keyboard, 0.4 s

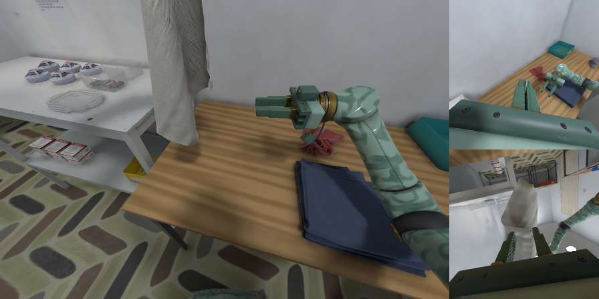R 87 193 322, -100 4 9, -9 1 -100, 34. L -82 -82 349, 73 47 49, 43 24 -87, 2. Base. Head 0 47. Camera 1253, 0 73 68, 100 0 0

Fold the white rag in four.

R> d3 r11 w6 e3 L> d11 w4 q10 x2
